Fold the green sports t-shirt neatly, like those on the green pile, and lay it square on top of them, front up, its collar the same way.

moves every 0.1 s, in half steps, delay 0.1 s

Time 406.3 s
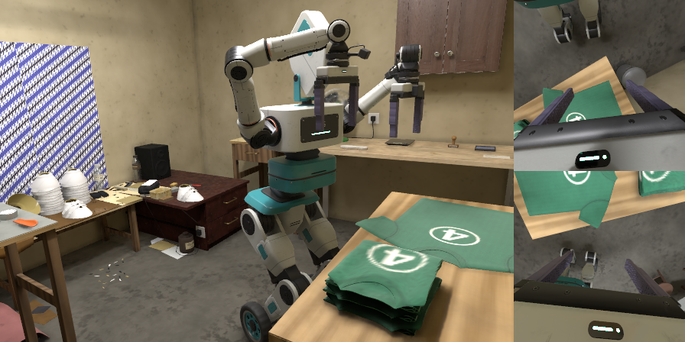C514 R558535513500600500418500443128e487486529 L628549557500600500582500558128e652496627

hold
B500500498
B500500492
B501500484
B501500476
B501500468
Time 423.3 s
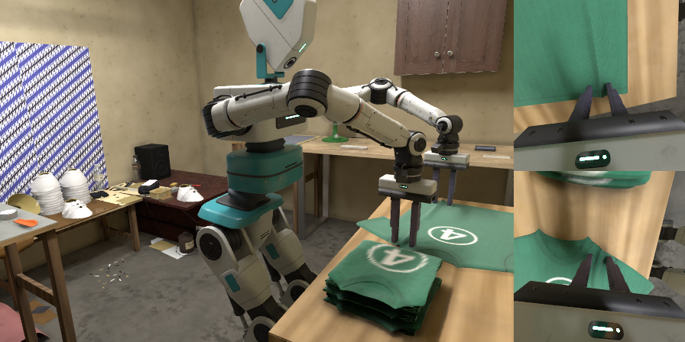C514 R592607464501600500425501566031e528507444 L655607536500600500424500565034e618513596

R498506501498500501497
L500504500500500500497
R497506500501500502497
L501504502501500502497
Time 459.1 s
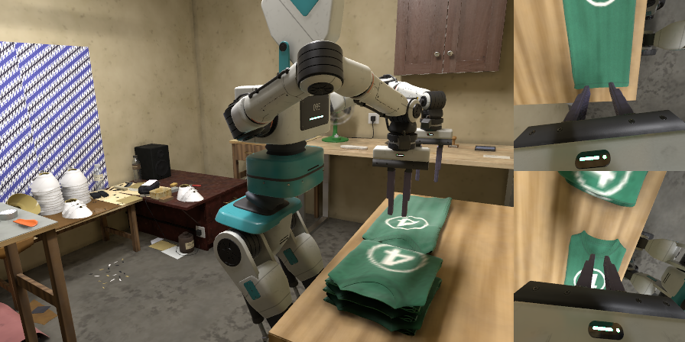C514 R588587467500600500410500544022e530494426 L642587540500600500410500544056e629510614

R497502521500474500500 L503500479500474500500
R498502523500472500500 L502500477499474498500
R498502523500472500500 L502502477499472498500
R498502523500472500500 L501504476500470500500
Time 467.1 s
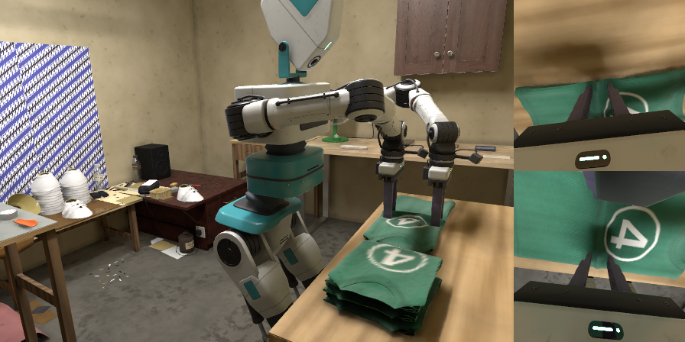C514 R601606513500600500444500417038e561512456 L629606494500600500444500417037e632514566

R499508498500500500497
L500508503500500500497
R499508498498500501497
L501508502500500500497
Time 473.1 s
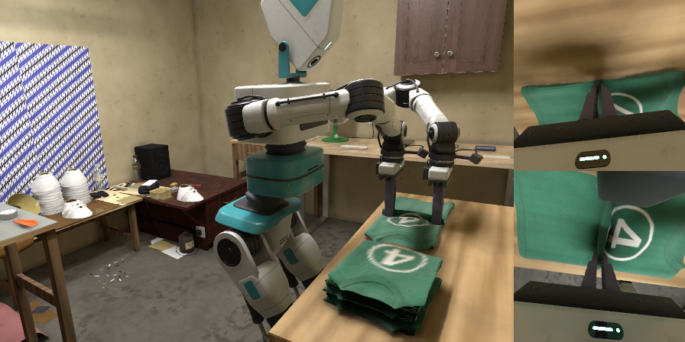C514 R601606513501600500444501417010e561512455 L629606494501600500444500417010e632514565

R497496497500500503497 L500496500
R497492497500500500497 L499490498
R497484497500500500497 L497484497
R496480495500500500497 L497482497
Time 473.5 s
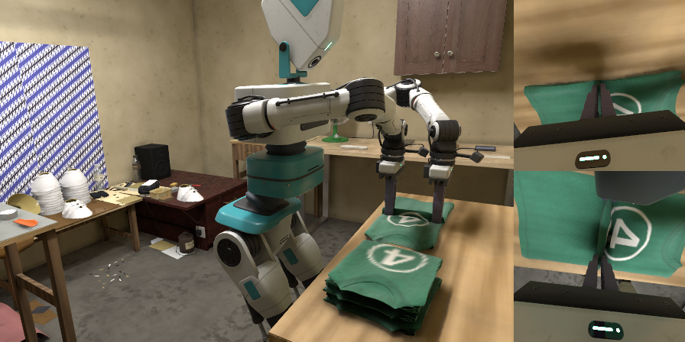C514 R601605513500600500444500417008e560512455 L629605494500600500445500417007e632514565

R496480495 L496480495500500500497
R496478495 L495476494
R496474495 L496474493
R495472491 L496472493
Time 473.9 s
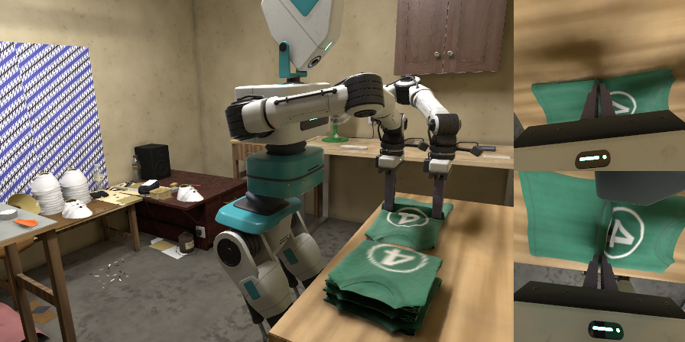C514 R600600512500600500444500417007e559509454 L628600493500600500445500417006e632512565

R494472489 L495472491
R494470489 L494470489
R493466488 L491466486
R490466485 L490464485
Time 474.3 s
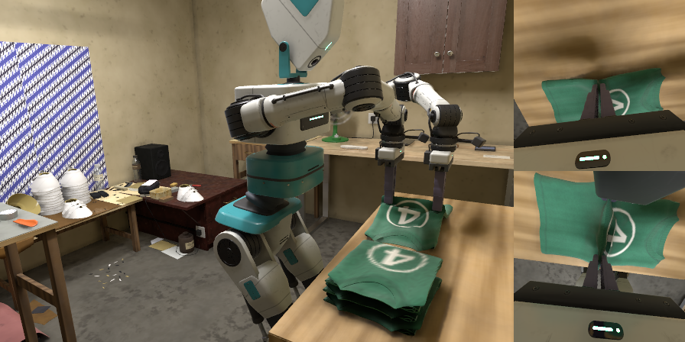C514 R599593510500600500444500417007e557505451 L627593491500600500445500417006e631509564

R488464482 L488464482
R486464480 L486464480
R485462479 L485462479
R484460477 L484460477
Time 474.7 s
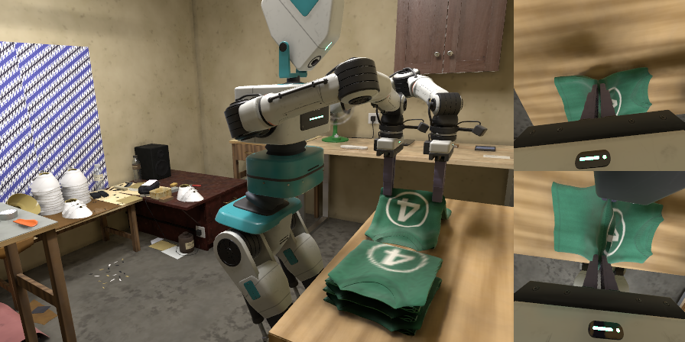C514 R596585506500600500444500417007e553501447 L624585487500600500445500417006e629505561

R484460474 L484458474
R484458474e475474482 L484460474
R483458473e473474480 L484460474e482476478
R481458474e472478479 L481458474
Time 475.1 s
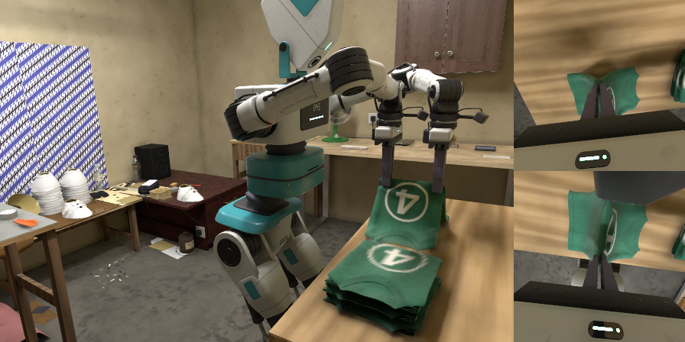C514 R593576500500600500444500417007e548496442 L621576481500600500445500417006e626502556

R483458473e472480479 L480458473
R483458473 L483458473
R484458474 L484458474
R484458477 L484458474
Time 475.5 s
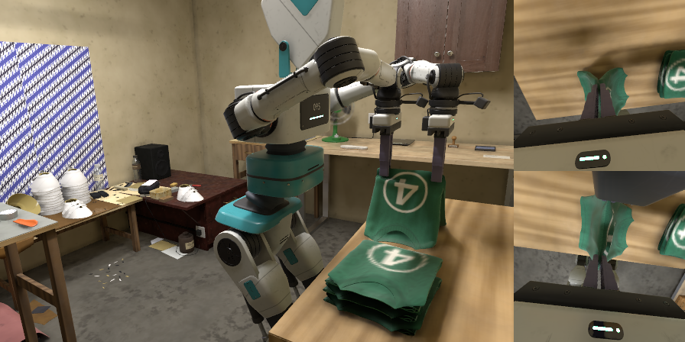C514 R589567494500600500444500417007e541492437 L617567476500600501445500417006e622497551

R484458477 L485458476
R485460479 L486460480
R486460480 L486460480
R490460482 L488460482
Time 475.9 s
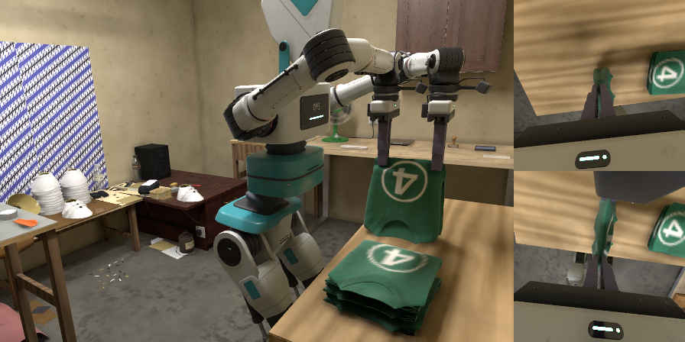C514 R585558489500600500444500417007e536488434 L613558471500600501445500417006e617494546

R490462485 L490462485
R490464485 L491464486
R491464486e482484500 L491464486
R493466488e483482501 L491466486
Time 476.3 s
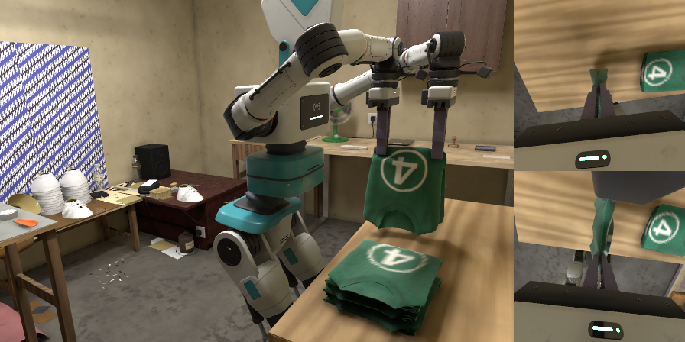C514 R583549486500600500444500417007e531486432 L611549467500600500445500417006e613491542

R493468488 L493466488
R493468488 L493468488
R492470491 L492472491
R494472492 L494472492
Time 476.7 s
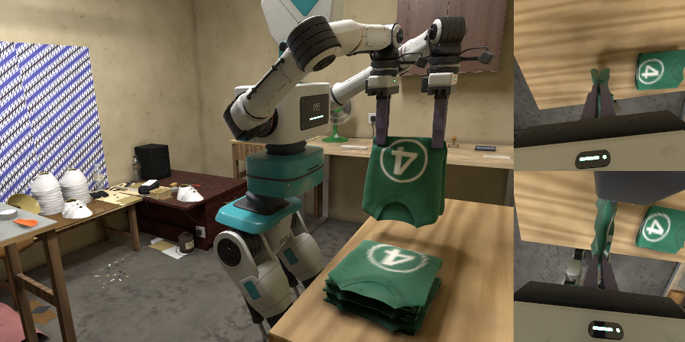C514 R581542483500600500444500417007e528483432 L609542465500600500445500417006e608489539

R496474493 L494474492
R495476491 L496476493
R495480494 L496480493
R496482495 L496482493
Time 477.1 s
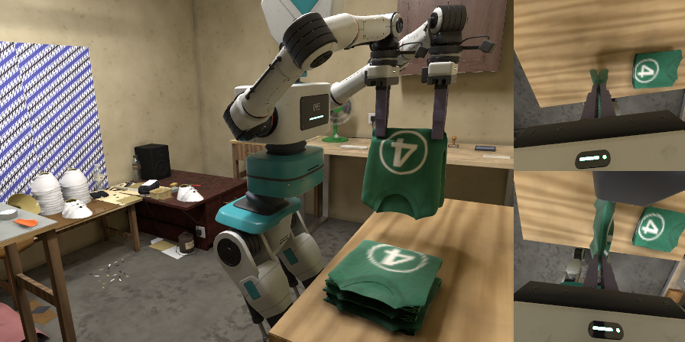C514 R580536482500600500444500417007e526481431 L608537463500600500445500417006e605487536

R498484494 L496484495
R500490497
hold
hold
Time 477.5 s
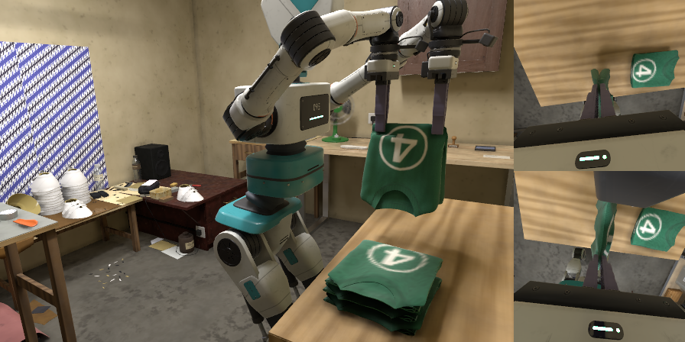C514 R580534481500600500444500417007e525481431 L608534462500600500445500417006e602486534

hold
L500498500
hold
hold
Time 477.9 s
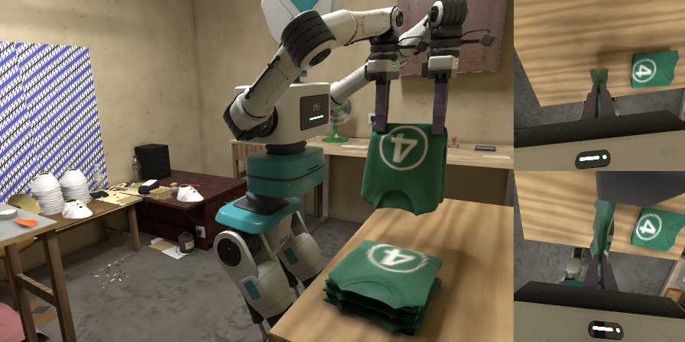C514 R580534481500600500444500417007e525481432 L608534462500600500445500417006e602486534

hold
hold
hold
hold
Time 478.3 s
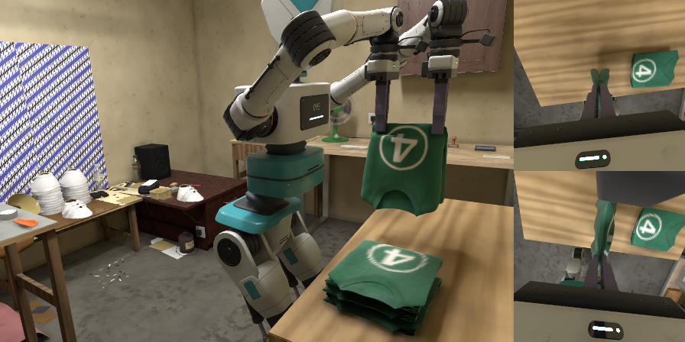C514 R580534481500600500444500417007e525481432 L608534462500600500445500417006e602486534

hold
hold
hold
hold
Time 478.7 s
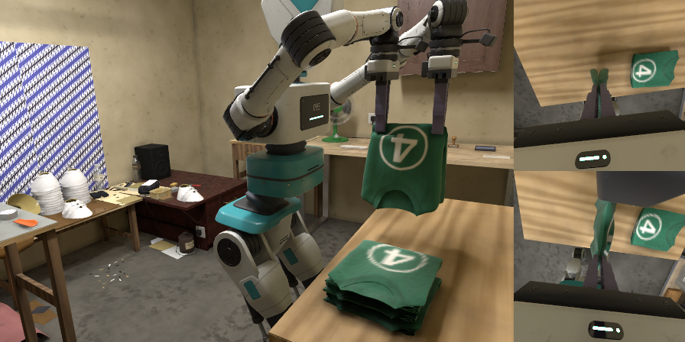C514 R580534481500600500444500417007e525481432 L608534462500600500445500417006e602486534

hold
hold
hold
B501500499
B504500491
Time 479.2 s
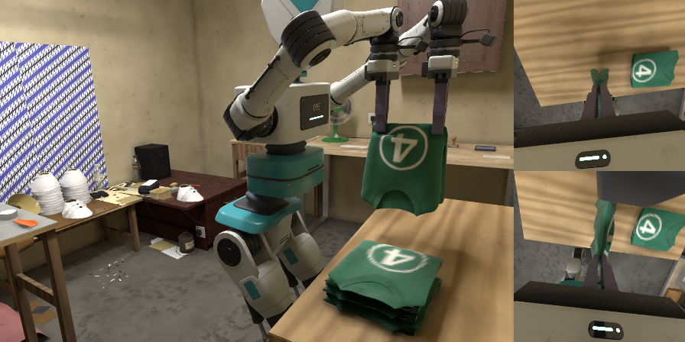C514 R580534481500600500444500417007e525481432 L608534462500600500445500417006e602486534

B509500476
R497500497 L500502497 B514499460
L499502496 B519499447
B522499438
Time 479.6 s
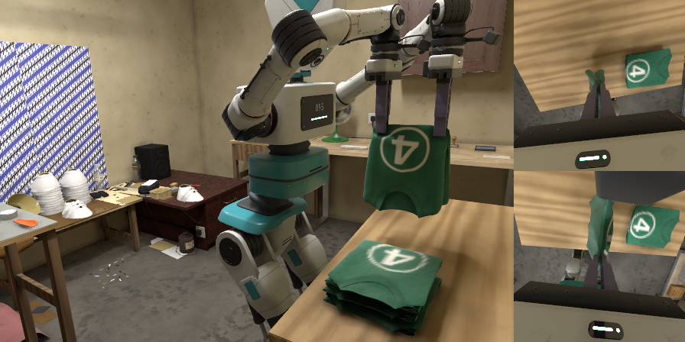C514 R578534473500600500437500422007e520481429 L604534452500600500438500422006e604486526

B524499432
B525498430
B524498433
L498500499 B522499439
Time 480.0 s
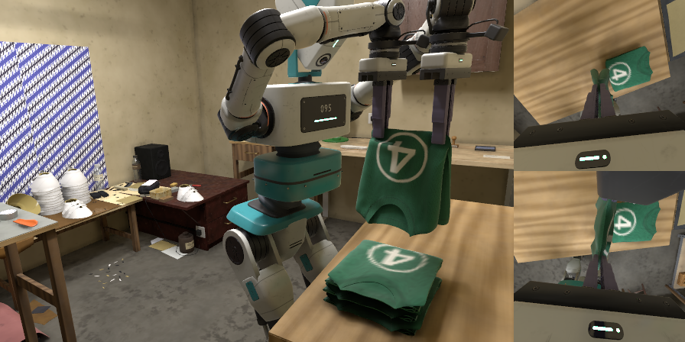C514 R570534454500600500423500436007e505481423 L591534428500600501423500436006e606486502

B518499448
B514499460
B508500475
R502500501 L501498503
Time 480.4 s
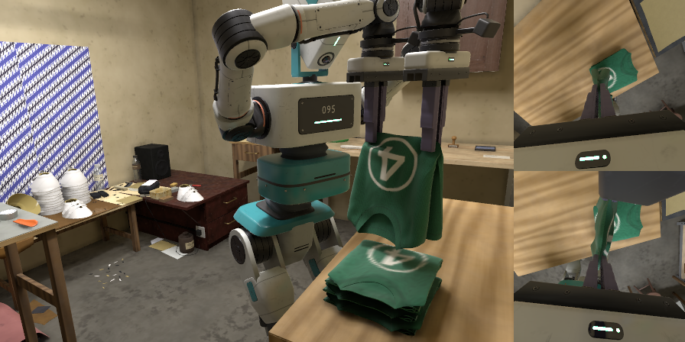C514 R562534442500600500414500448007e492481421 L579534413500600501415501448006e605486482

L505498504
hold
hold
hold
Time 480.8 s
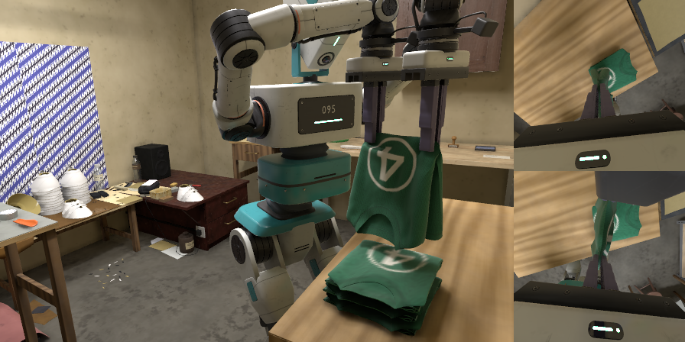C514 R562534442500600500414500449007e491481421 L579534413500600500414500449006e605486481

hold
hold
hold
hold
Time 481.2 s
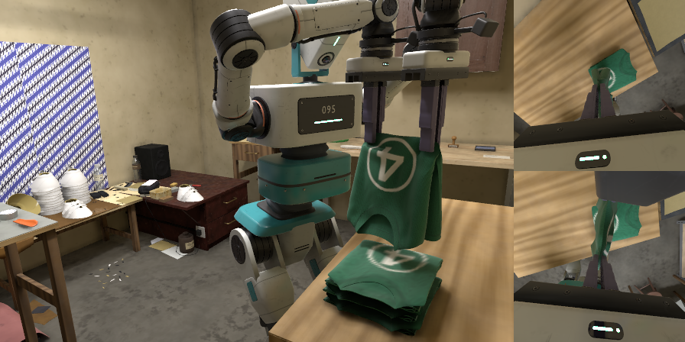C514 R562534442500600500414500449007e491481421 L579534413500600500414500449006e605486481

hold
hold
hold
hold
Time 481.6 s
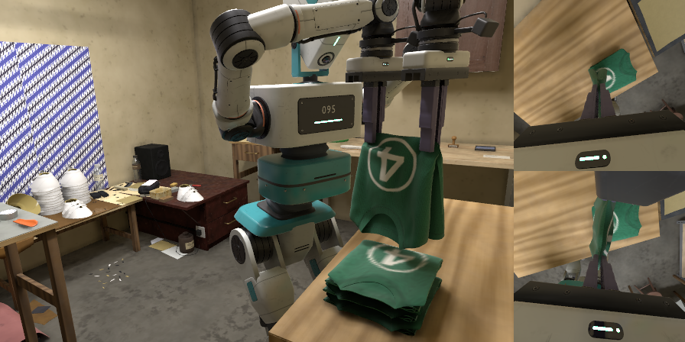C514 R562534442500600500414500449007e491481421 L579534413500600500414500449006e605486481

hold
hold
hold
hold
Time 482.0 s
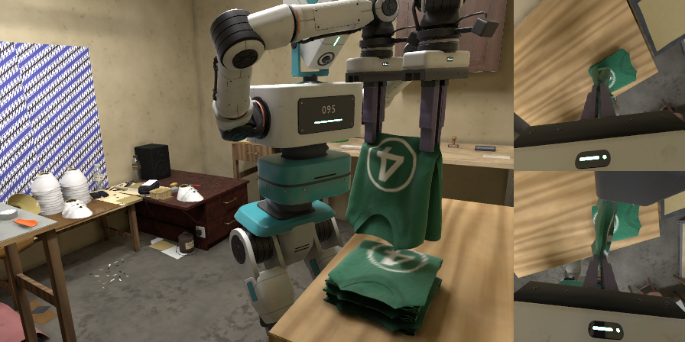C514 R562534442500600500414500449007e491481421 L579534413500600500414500449006e605486481

hold
hold
hold
hold
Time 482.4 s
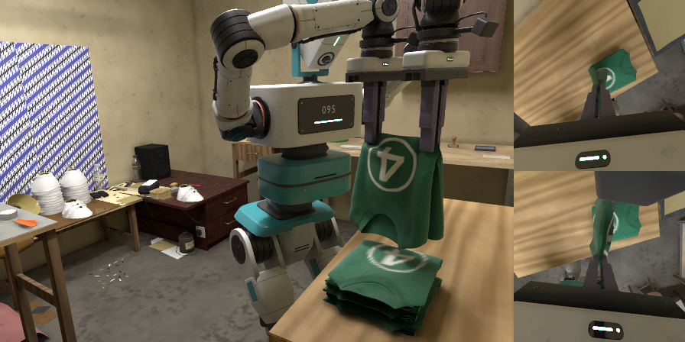C514 R562534442500600500414500449007e491481421 L579534413500600500414500449006e605486481

hold
hold
hold
R497500497499500502500 L497500497499500502500
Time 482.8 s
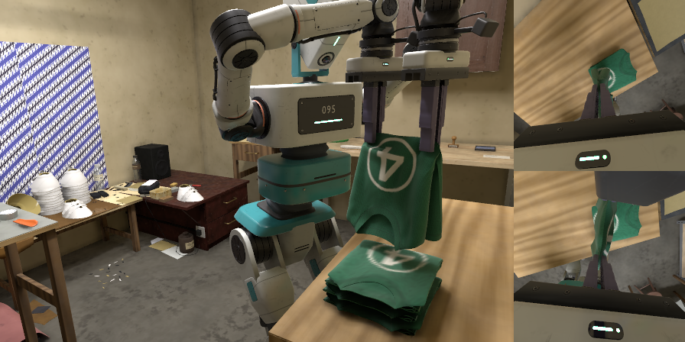C514 R562534442500600500414500449007e491481421 L579534413500600500414500449006e605486481

R493500490498498504500 L495500491498498504500
R490500484497496503500 L492500488497496503500
R487500481496496505500 L492500485496496505500
R483500479495496506500 L490500480495496506500
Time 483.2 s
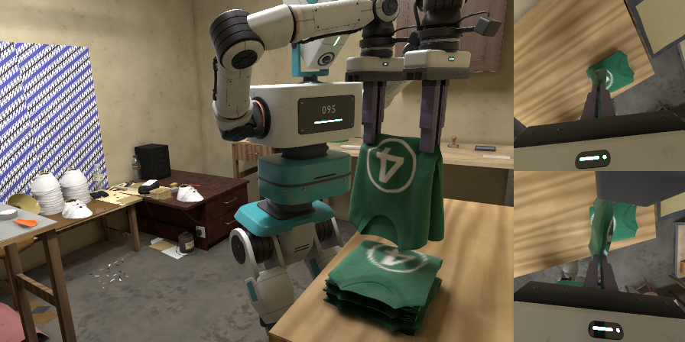C514 R560534440498600498415497447007e491481421 L578534411498600499415498447006e604487480

R483502475494494508500 L489502477494496508500
R481502469494494508500 L488502474494494508500
R478502468493494510500e490490507 L486502474493492510500
R474502466493492510500e487478514 L483502470491492509500
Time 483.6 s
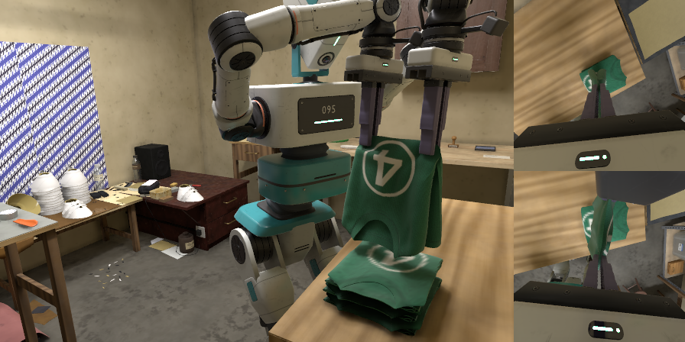C514 R556534434492600494418490443007e490481421 L576534406492600494418490443006e603488479

R475500464491490509500e486474516 L483500470491492509500
R474500461490490511500e489478515 L482502467490492511500
R474502461490492511500e490486511 L483504466490490513500
R474502461490492511500e491488509 L482502467490490513500
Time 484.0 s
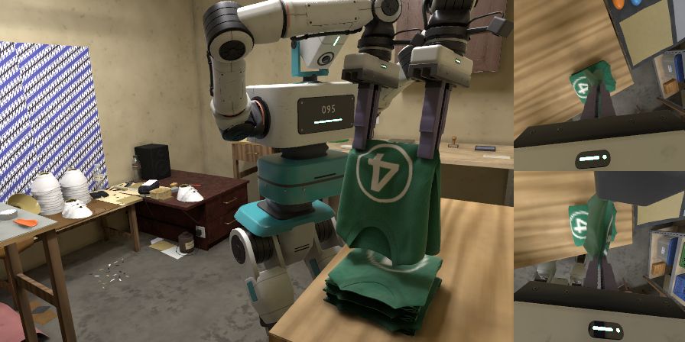C514 R551535426485598487424480439007e487477423 L572535399485598487423480439006e601490478

R471502458490490513500e491482514 L480500467490490511500
R471502458490490513500e490478517 L478502466490490511500
R473504459488490512500e490480517 L481504465488490512500
R475504460488490512500e490488511 L483502466488490512500
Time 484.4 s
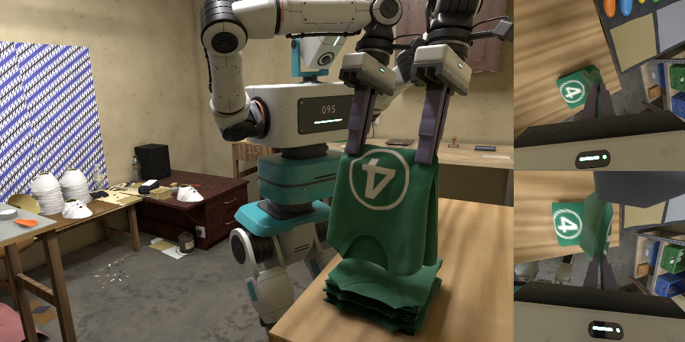C514 R544535417478595479430470435007e485474426 L567535392478595479431470435006e599493476

R475502460489490510500e490496502 L484502468489490510500
R474502461489490510500 L481502469489492510500
R475504464489490510500 L483504470487492509500
R478506466489492510500 L485504471489490510500
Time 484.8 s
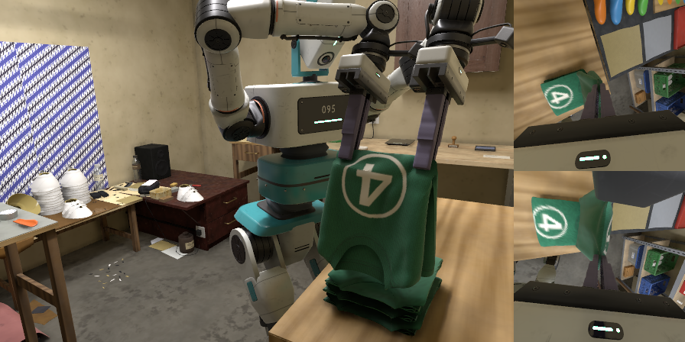C514 R539536408473591470438459433007e483472427 L564536385473591470438459433006e601494476

R479504468490492508500 L486502474491492509500
R480502471490492507500 L487502476491492509500
R482502472492494507500 L488504479490492507500
R487504476492494507500 L491504482492494507500
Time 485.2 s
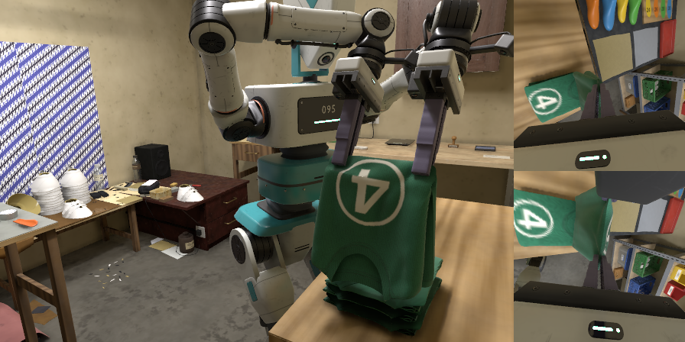C514 R534537401470587461444451433007e480473426 L561537380469587462445451433006e603496476

R487504481493494506500 L492502485493496506500
R489502486496496505500 L492500488496496505500
R492500490497496503500 L493500490497496503500
R496500494
